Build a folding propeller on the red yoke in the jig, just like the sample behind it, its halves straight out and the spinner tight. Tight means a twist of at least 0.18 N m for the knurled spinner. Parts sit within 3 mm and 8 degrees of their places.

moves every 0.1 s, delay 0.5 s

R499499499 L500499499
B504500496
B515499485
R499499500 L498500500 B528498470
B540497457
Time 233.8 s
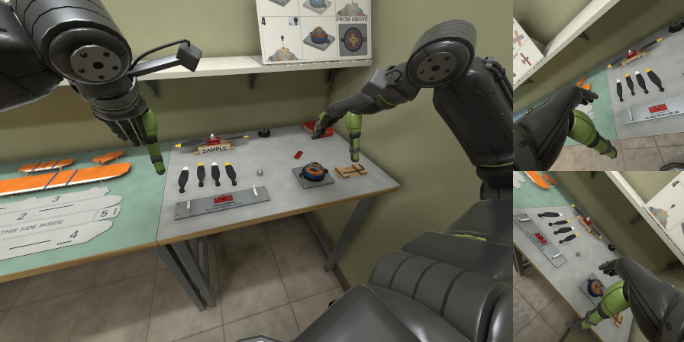C540 R545558345500600501449499586096t515488623i521606624m504606625r487607622l472604602e611558300 L447551327500600500552500415096t515512623i521394624m504394625r487393622l472396602e401519258 E468540

B549496449
B553495446
B553495446
B547496451
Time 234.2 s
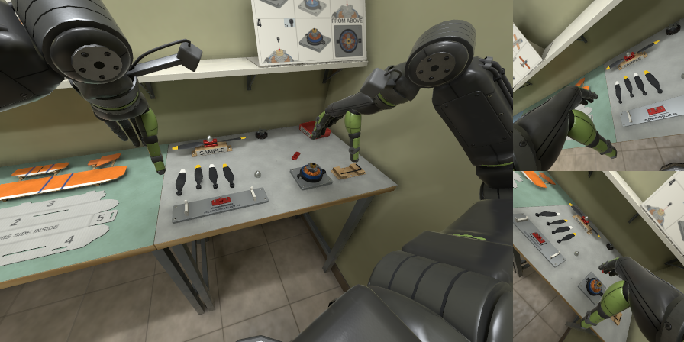C539 R545558345499600501449498586096t515488623i521606624m504606625r487607622l472604602e610558302 L447551327500600501552501415096t515512623i521394624m504394625r487393622l472396602e401520257 E468540

B538497460
B525498472
B512499486
hold
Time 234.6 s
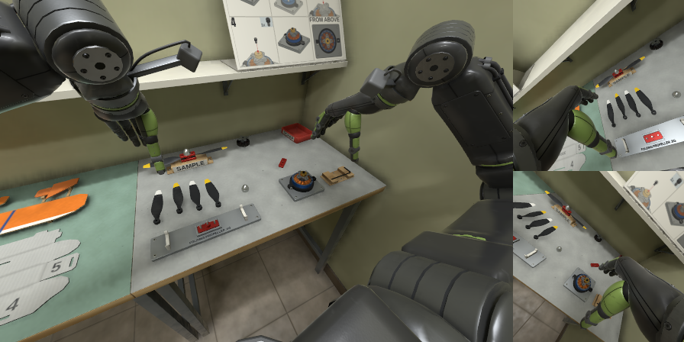C540 R545558345500600501449499586096t515488623i521606624m504606625r487607622l472604602e612558299 L447552327500600500552500415096t515512623i521394624m504394625r487393622l472396602e403520253 E468540

hold
hold
L498501502
hold
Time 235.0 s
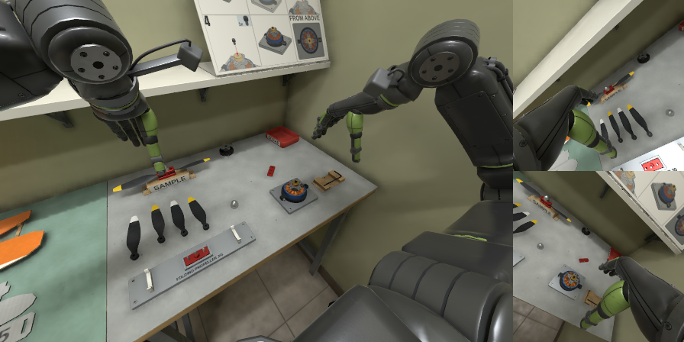C540 R546558344500600500449499586096t515488623i521606624m504606625r487607622l472604602e612559298 L448552326500600500552500415096t515512623i521394624m504394625r487393622l472396602e402519255 E468540

hold
hold
hold
hold
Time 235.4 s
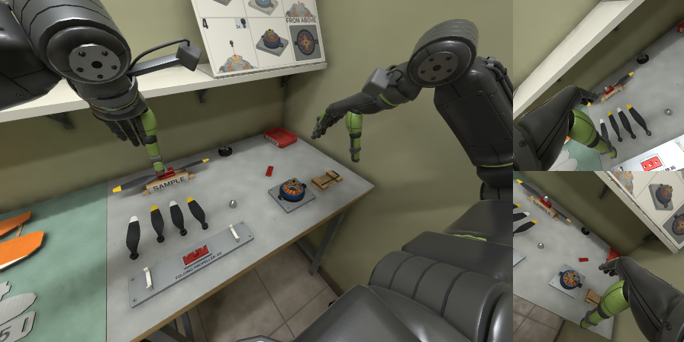C540 R545558345499600501449499586096t515488623i521606624m504606625r487607622l472604602e611558300 L447551327500600500552500415096t515512623i521394624m504394625r487393622l472396602e401520259 E468540

R500502499e500504499 L499503499e501503501
R499510499e500512499 L499510499e501511501
R499518499e500519499 L500518499e501519501
R500523499e501524498 L500523499e501523501
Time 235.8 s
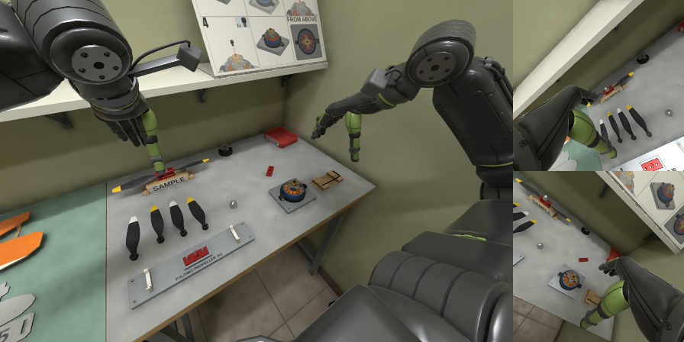C540 R545558345500600501449499586096t515488623i521606624m504606625r487607622l472604602e611558299 L447551327500600500552500415096t515512623i521394624m504394625r487393622l472396602e401519258 E468540

R500525499e501525498 L500525498e500524501
R499523498e501524499 L499524498e500523501
R499519499e500522500 L499520499e501520501
R499514499e499518502 L499514499e502517500
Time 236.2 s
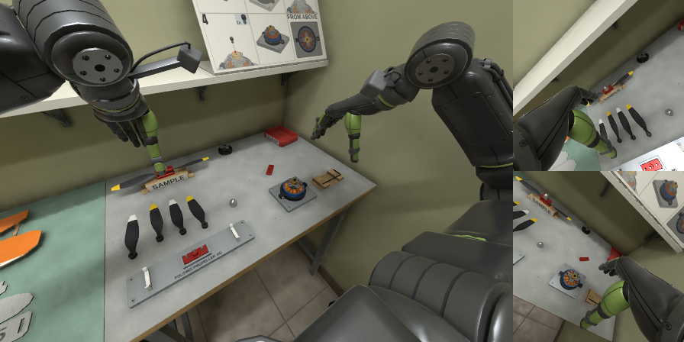C540 R545559345500600501449499586096t515488623i521606624m504606625r487607622l472604602e611557299 L447552327500600500552500415096t515512623i521394624m504394625r487393622l472396602e401519258 E468540

Re499510502 L500506499e503510500
hold
hold
hold
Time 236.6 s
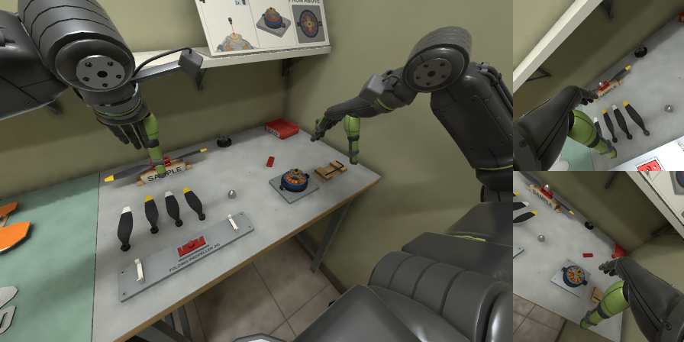C540 R545560345500600501449499586096t515488623i521606624m504606625r487607622l472604602e611558299 L447553327500600500552500415096t515512623i521394624m504394625r487393622l472396602e401519258 E468540

R500500499
E501500
E516502
E545504
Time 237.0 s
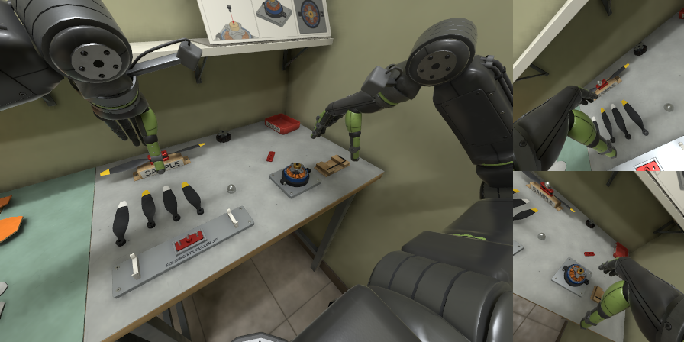C540 R545558345499600501449499586096t515488623i521606624m504606625r487607622l472604602e611558300 L447551327500600500552500415096t515512623i521394624m504394625r487393622l472396602e402519258 E468540

E577507
E598509
E600510
E581508
E549505
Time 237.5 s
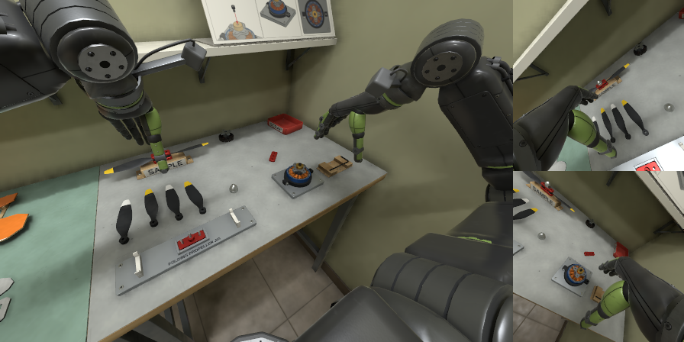C540 R553558341500600501454499589096t515488623i521606624m504606625r487607622l472604602e615558292 L454551330500600500547500412096t515512623i521394624m504394625r487393622l472396602e404519264 E472540

hold
hold
hold
hold
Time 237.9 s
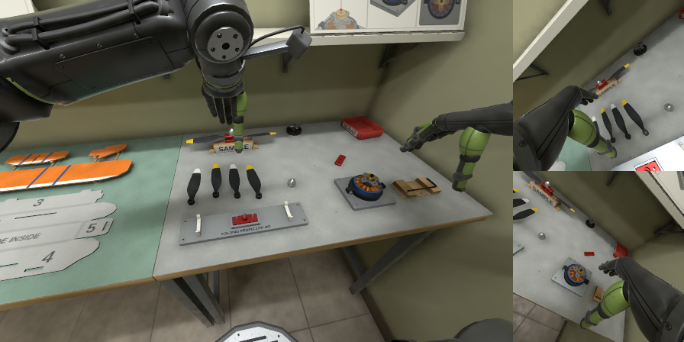C542 R589557315500600501489499599096t515488623i521606624m504606625r487607622l472604602e630557247 L493551340500600500512500401096t515512623i521394624m504394625r487393622l472396602e422519296 E493542

hold
hold
hold
Rr500497501
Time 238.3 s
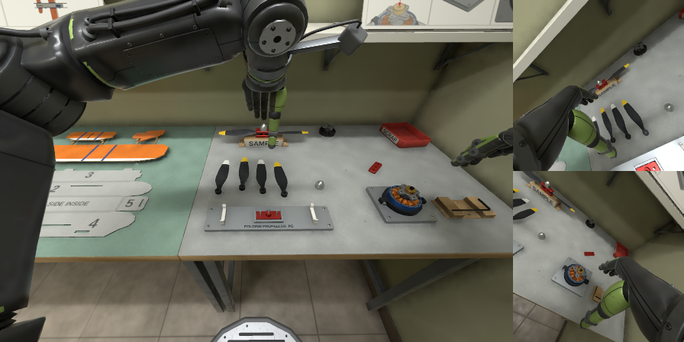C543 R599557304500600501501499600096t515488623i521606624m504606625r487607622l472604602e631557231 L506550340500600500500500400096t515512623i521394624m504394625r487393622l472396602e431518305 E500543

Ri501500500m501500500r500476499l501488505
Ri502500500m502500500r501442481l505457504
Ri502500500r502440455l507437480
Rr502463451l505450456
Rr501489468l503478458
Rr501499489
Rl500502493
Rt500508501i500489501m500492500r500501495l500501496 L496499499
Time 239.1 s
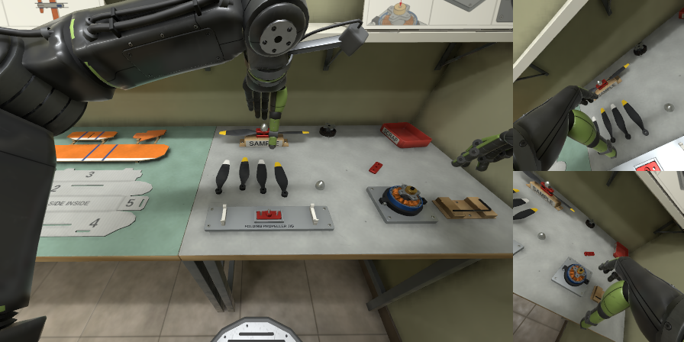C543 R599557304500600501501499600096t515488623i522605624m505606625r488562613l475574609e631557231 L506550340500600500500500400096t515512623i521394624m504394625r487393622l472396602e431518305 E500543

Rt500512501i500485501m500488500l500501497 L487498496
Rt500513501i501487500m500488500 L476497492
Rt500512500i501489500m500488500r500500499 L462497488
Rt500513500i500488500m500488500 L452496484
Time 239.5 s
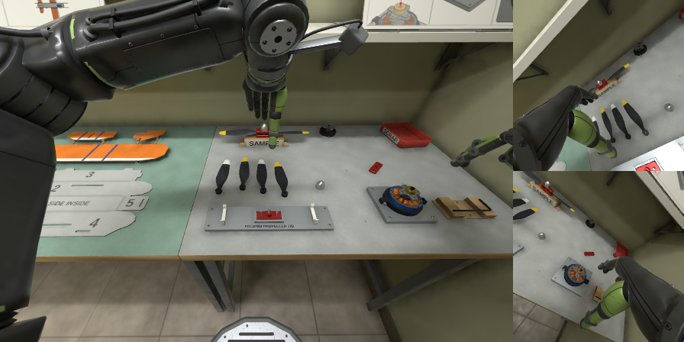C543 R599557304500600501501499600096t515488623i523606624m506606625r490539571l479538564e631557231 L506550340500600500500500400096t515512623i521394624m504394625r487393622l472396602e431518305 E500543

Rt500513500i500488500m500488500 L446495482
Rt500512500i500488500m501488500 L444495482e451505477
Rt500511500i500489500m501488500 L443495482
Rt500509500i500495500m500488500 L444495482
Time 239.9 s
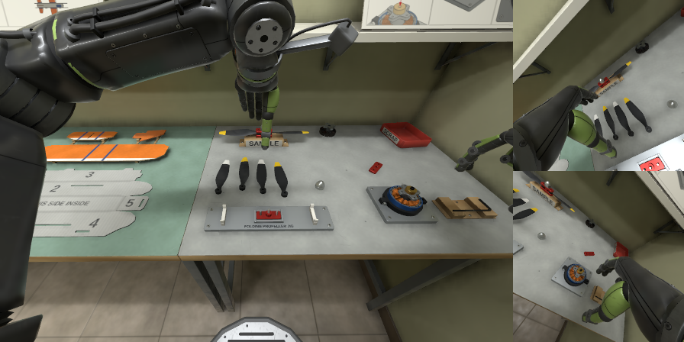C543 R599557304500600501501499600076t515501624i524590625m506594625r490540566l478539560e631557231 L499550338500600500500500400096t515512623i521394624m504394625r487393622l472396602e421519303 E500543

Rt500507500i500496500m500495500 L444496482
Rt500503500i500498500m500496500 L444496482
Rt500499500i500499500 L444495482
Rt501507498i499495499m500494498r500500498l500500499 L444495482e464518457
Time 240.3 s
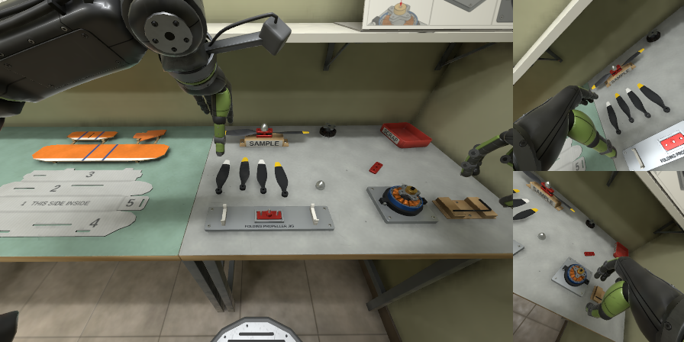C543 R599557304500600501501499600046t515516624i524575625m506579625r490540566l478539560e632557231 L476548330501600500500500400096t515512623i521394624m504394625r487393622l472396602e400522293 E500543

Rt500502500i500499500m500499500r500500499l501500500 L443496482e468519454
Rt500508499i500496499m500497499r500500499l501500499 L444496482e473521455
Rt499498501i500502501m500502501r500500501l500500501 L446495483e478520456
Ri500502500 L449495485
